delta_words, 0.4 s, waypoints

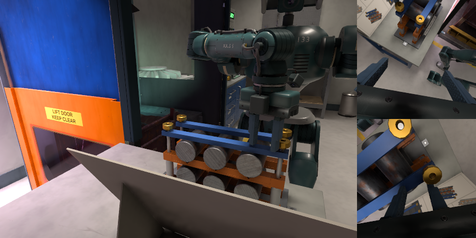R 189 210 453, 1 100 -1, 65 -1 -76, 41. L 456 113 495, -54 83 10, 18 0 98, 110. Base. Camera 417, -1 31 95, 100 2 0

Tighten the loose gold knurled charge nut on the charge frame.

R right 20 up 1 away 30 tipaway 0 close 1 L right 0 B500500500
